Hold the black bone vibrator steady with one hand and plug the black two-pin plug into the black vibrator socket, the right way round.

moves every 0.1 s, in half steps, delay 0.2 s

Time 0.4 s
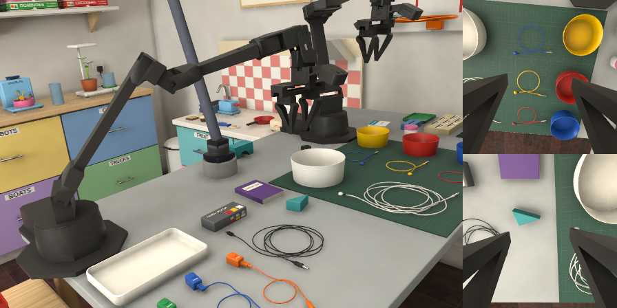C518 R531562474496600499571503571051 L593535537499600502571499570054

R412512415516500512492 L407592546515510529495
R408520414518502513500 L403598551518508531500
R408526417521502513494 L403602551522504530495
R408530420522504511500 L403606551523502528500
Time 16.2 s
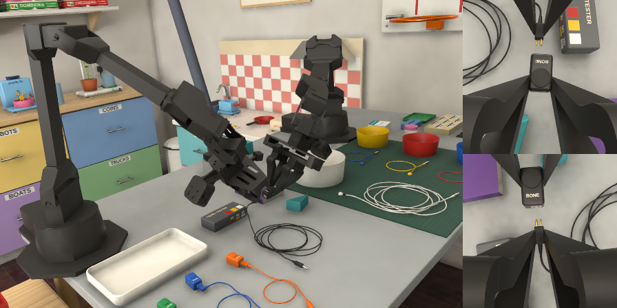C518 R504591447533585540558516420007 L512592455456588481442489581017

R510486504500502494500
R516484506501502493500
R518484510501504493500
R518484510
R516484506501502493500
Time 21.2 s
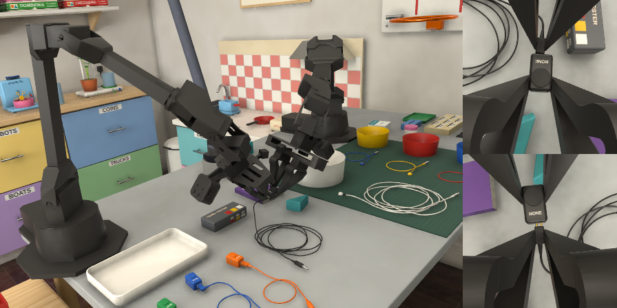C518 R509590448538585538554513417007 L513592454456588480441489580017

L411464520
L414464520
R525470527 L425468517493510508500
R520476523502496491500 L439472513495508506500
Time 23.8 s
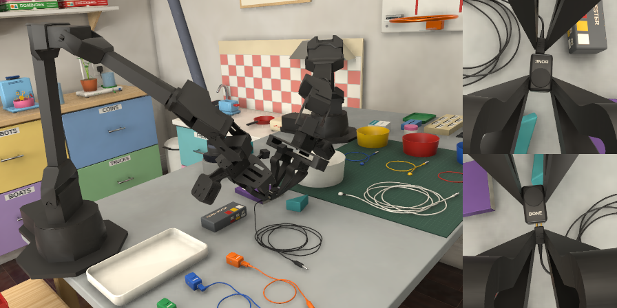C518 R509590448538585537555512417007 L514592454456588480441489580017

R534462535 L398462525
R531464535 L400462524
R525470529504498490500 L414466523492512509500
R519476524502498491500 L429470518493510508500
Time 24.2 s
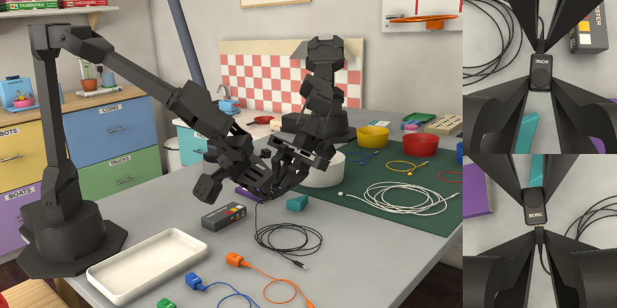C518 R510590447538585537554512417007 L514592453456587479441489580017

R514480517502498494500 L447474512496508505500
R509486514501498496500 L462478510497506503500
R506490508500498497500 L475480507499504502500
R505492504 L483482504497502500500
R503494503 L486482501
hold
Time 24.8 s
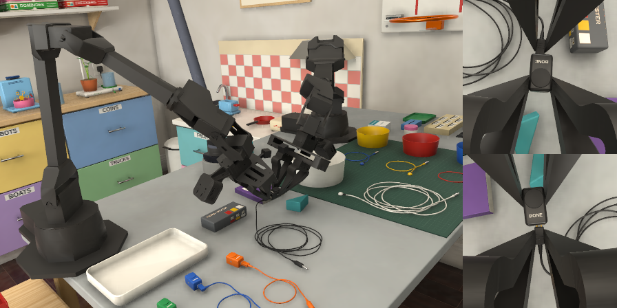C518 R510590448538585537555512417007 L514592454456588480441489580017

R506490502 L480480501496502502500
R507488504 L476480503
L473480503
R509488505
L475478505496504505500
R509488505
hold
L473478503
R513484506501498496500 L464476505
R519480509504494495500 L451474508495506506500
R524476513505492494500 L440470511493508508500
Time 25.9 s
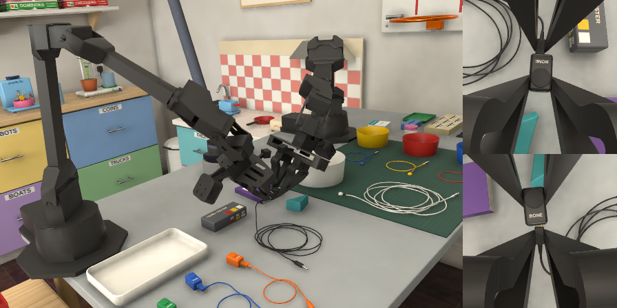C518 R510590448538585537555512417007 L514592454457588480441489580017

R527470518507492492500 L426468515492510509500
R530468521507494492500 L415464519491510511500
R532464528508496491500 L404462522492512512500
R535460533508498488500 L391460527491514513500
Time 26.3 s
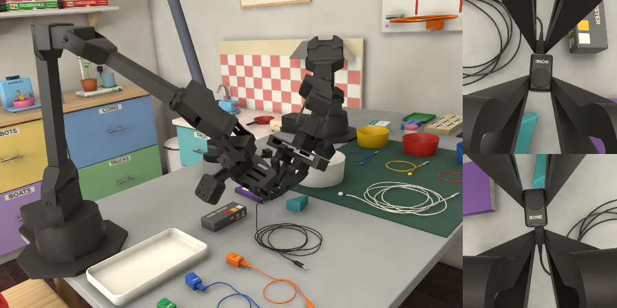C518 R510590448535585539558513420007 L514592454457588479441489580017

R537456540 L379458532493516515500
L378456534
R534458540 L379458535
R528464535 L396462531494516510500
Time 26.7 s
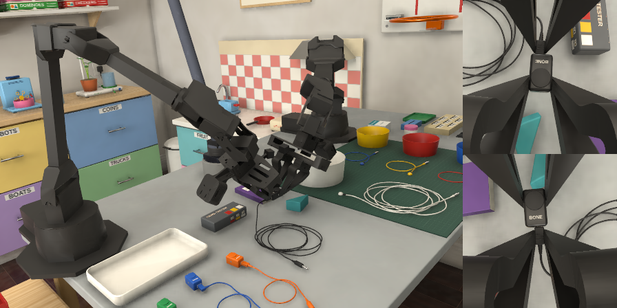C518 R511590447535585540558514420007 L515592453456587479440489579017

R522472527504496490500 L417468526493514508500
R515480519501498493500 L438472520496510505500
R508486512501498496500 L458478514496508502500
R506490508500498497500 L471480512497506500500
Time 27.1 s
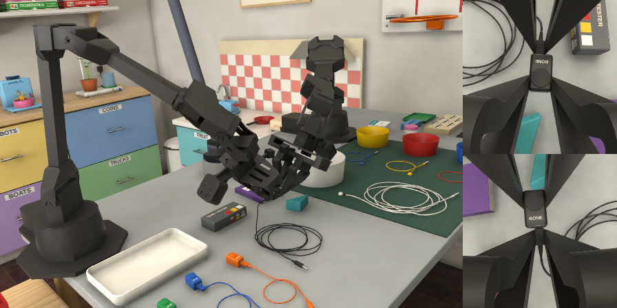C518 R511590447535585540558514420007 L515592453456587479440489579017

R502492504500498500500 L482482508
R503492503 L483482507497504500500
hold
R509490502500500497500 L482480506
R511488502 L479478506497504503500
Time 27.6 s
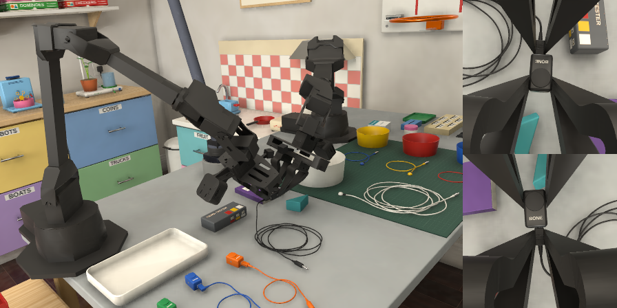C518 R510590448533585541559515421007 L514592453456588479441489580017

L478478504
hold
R511486502500502494500
hold
hold
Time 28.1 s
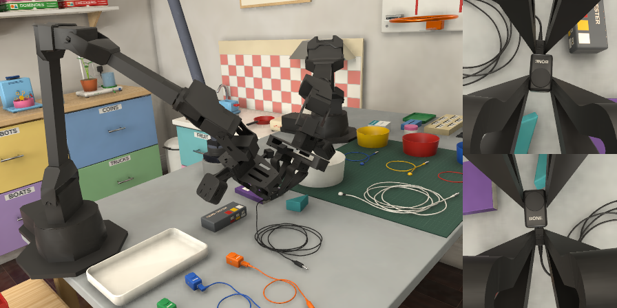C518 R510590448533585541559515421007 L514592454457588480441489580017

R511486499501502496519
R510486501
hold
R510486504501500496500
R509484502
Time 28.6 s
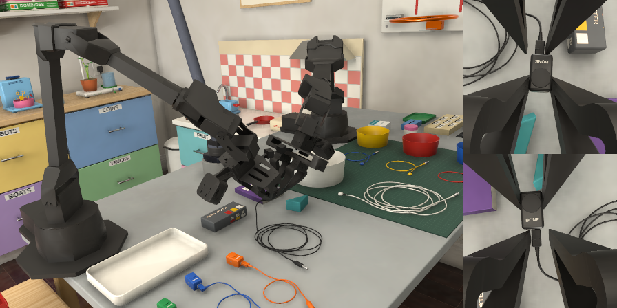C518 R510590448533585540559515420020 L513592454456588480441489580017

R507474498
R501456493
R494420482
R490382475499500492500 L487478497495502503500
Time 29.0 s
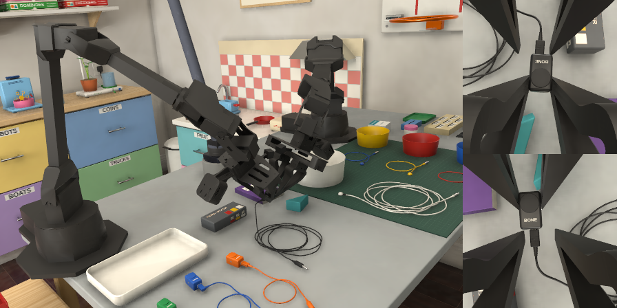C518 R510590448532585541559515421026 L513592454456588480442489580017

R493366478501500490500 L488484489489506501500
R496372486 L486492483480510501500
R502396494499498492500 L481510473472518499500
R504420498 L478530470466520497500
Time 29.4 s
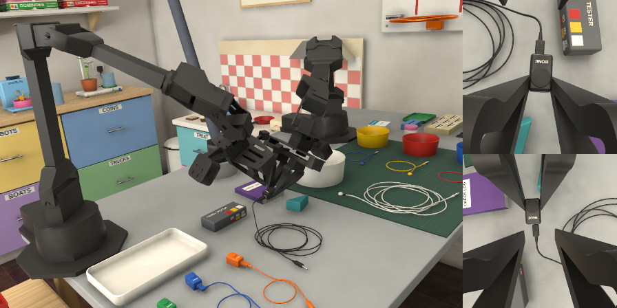C518 R507577445533585541559516421026 L512592454456587480443490582017

R506444500 L480536474473516498500
L482530484
L488514492
hold
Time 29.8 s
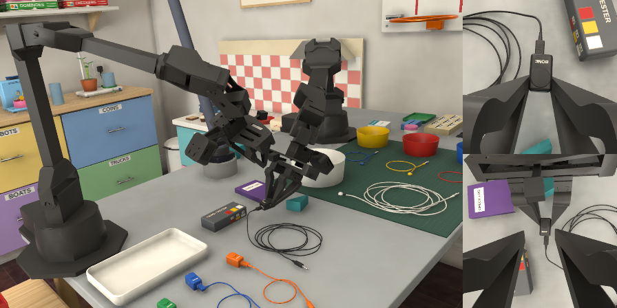C518 R507569445532585542559516421026 L510597450455585471452504587017

hold
hold
L494490498
L494494498
L494498498
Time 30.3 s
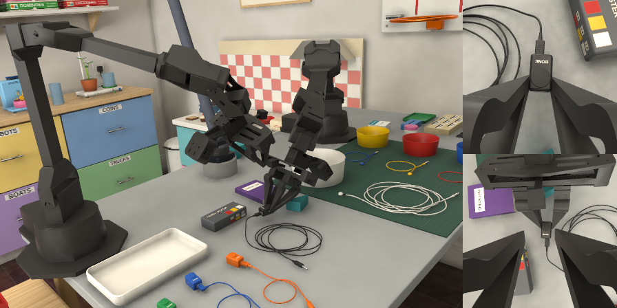C518 R507568445532585542559516421026 L509600450455584470452506588017

L494502498
L494502498
L494504498
L494504498
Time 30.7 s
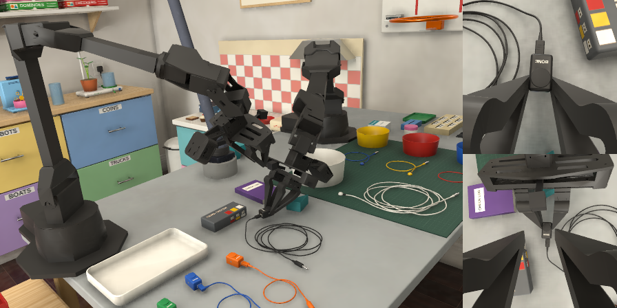C518 R507568445532585542559516421026 L509602450455584470452506588017

L494504500
L494504500
L493504499
L494504498
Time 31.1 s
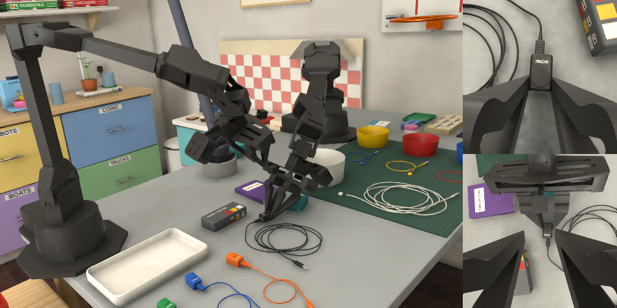C518 R507568445532585542559516421026 L509604450455584470452506588017

L496508499
R504488501501500496500 L498470493496500502500
L498470493496500502500
hold
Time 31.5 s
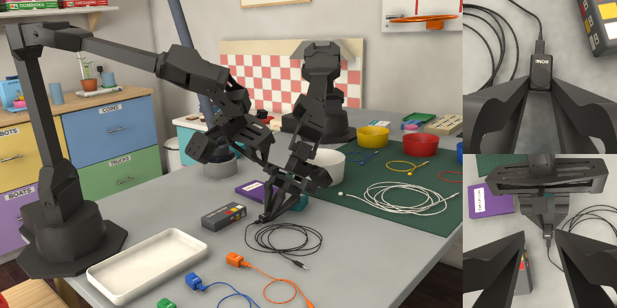C518 R507568445532585542559516421026 L509605449455584469452506588017

hold
hold
R504488498
L498470493494500500519
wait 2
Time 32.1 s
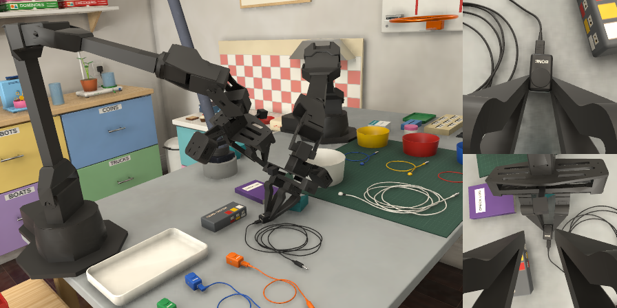C518 R507568445532585542560516421026 L509605450455584470452505587017

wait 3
L495464493
L497454495
L500436497
L508406507
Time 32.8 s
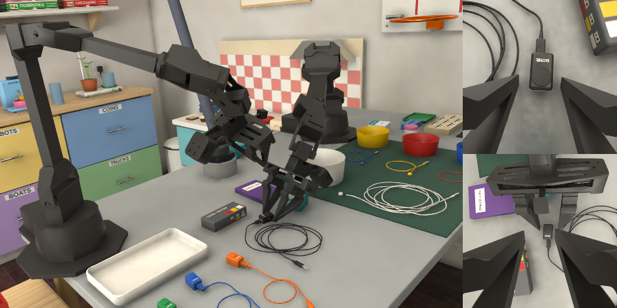C518 R507568445532585542560516421026 L509605449455584470452506587036

L515376516
L526356528
L534358535
L535374536
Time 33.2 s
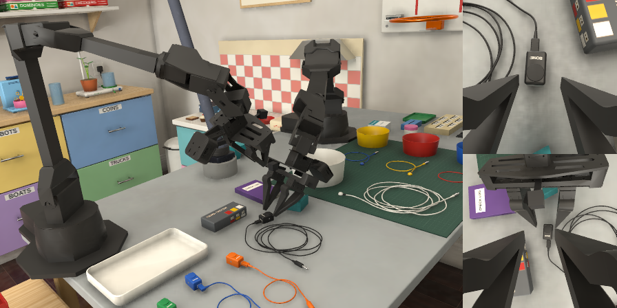C518 R507568445532585542560516421026 L510600452455585471452505588036

L531392532
L523414525
L515430516
L509444508
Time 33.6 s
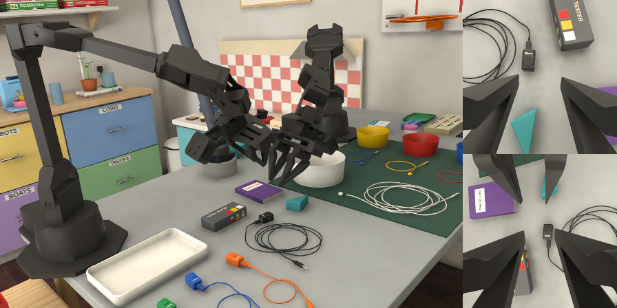C518 R507568445532585542560516421026 L515586458455584470452505588036

hold
hold
hold
hold
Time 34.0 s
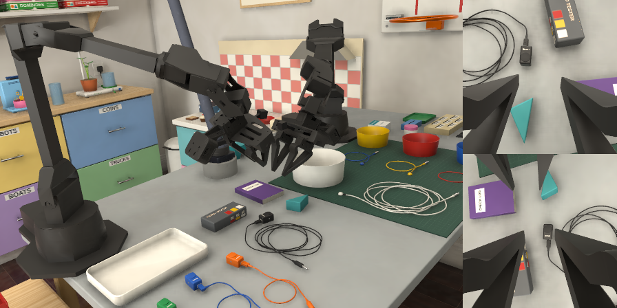C518 R507568445532585542560516421026 L516583460455584471452505588036

hold
hold
hold
hold
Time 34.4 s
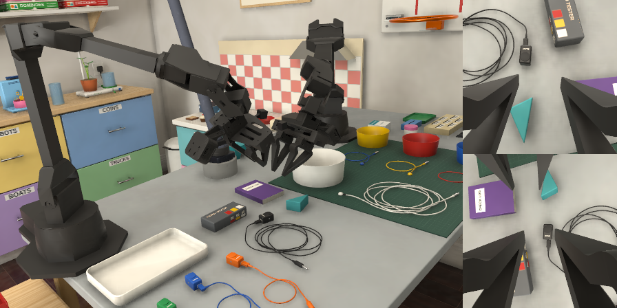C518 R507568445532585542560516421026 L516583460455585471452505588036

hold
hold
hold
hold
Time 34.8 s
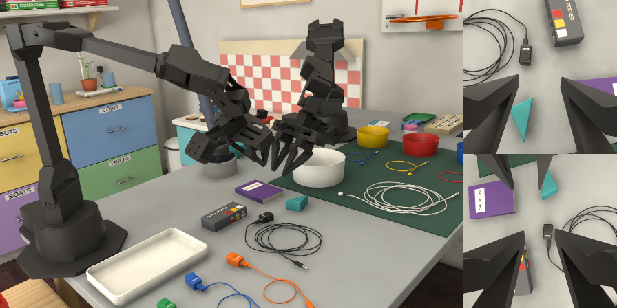C518 R507568445532585542560516421026 L516583460455585471452505588036

done
